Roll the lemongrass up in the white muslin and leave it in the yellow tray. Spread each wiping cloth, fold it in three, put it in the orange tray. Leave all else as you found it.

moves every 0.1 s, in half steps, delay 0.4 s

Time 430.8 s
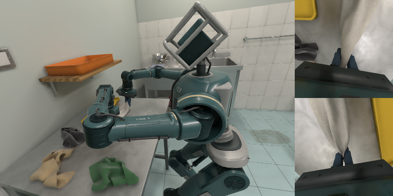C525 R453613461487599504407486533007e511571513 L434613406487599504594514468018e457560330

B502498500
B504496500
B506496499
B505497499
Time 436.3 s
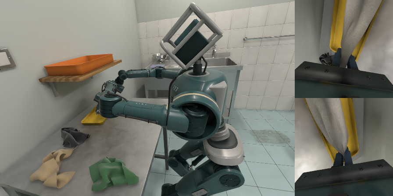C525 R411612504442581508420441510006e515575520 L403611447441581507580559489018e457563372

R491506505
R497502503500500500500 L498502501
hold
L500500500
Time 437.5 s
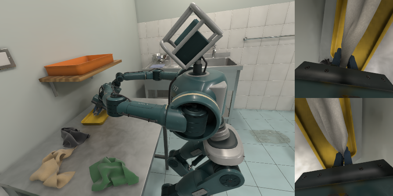C525 R404617509441581507420441510005e511577517 L397616451441581507580559490018e459566378

hold
L500500500
hold
hold
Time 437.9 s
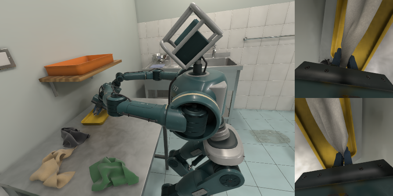C525 R404617509441581507420441510005e511577517 L397616451441581507580559490018e459566378

hold
hold
hold
hold
hold
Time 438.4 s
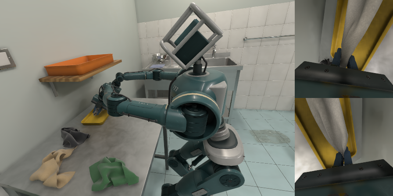C525 R404617509441581507420441510005e511577517 L397616451441581507580559490018e459566378

hold
hold
hold
hold
hold
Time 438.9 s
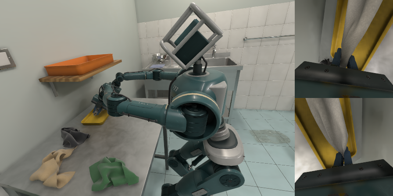C525 R404617509441581507420441510005e511577517 L397616451441581507580559490018e459566378

hold
hold
hold
hold
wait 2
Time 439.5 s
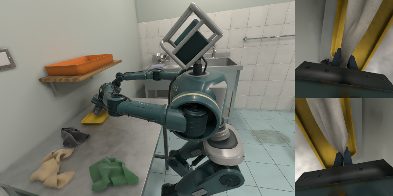C525 R404617509441581507420441510005e511577517 L397616451441581507580559490018e459566378

hold
hold
hold
hold
hold
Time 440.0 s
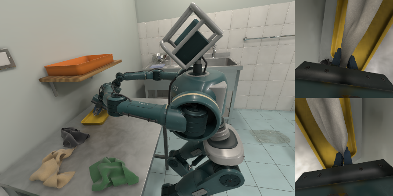C525 R404617509441581507420441510005e511577517 L397616451441581507580559490018e459566378

hold
hold
hold
hold
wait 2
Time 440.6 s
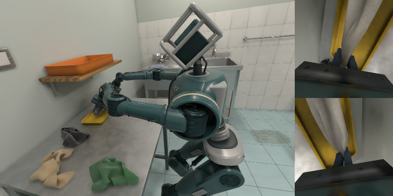C525 R404617509441581507420441510005e511577517 L397616451441581507580559490018e459566378

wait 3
R500502500499500498500 L500502500501500497500
R499504498 L500504500
R497504499499500498500 L498506501499500498500
R498506501499500498500 L497506499499500496500
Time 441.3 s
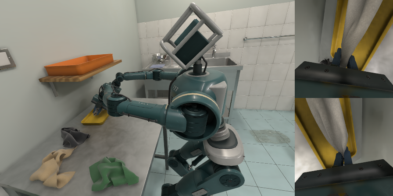C525 R404617509441581507420441510005e511577517 L397616451441581507580559490018e459566378

R498508501499500496500 L498508501
R498510501501500496500 L498508501501500496500
R498508501501500496500 L498510501501500496500
R498508501499500496500 L497510499499500496500
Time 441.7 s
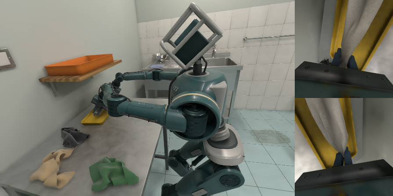C525 R404618509443582507419442510005e510577516 L397617451443582507581558490018e459567379

R496508499499500496500 L497510499499500496500
R496510501501500496500 L497508499501498496500
R496510501501500496500 L498510501501498496500
R496510501499500496500 L496510501499500496500
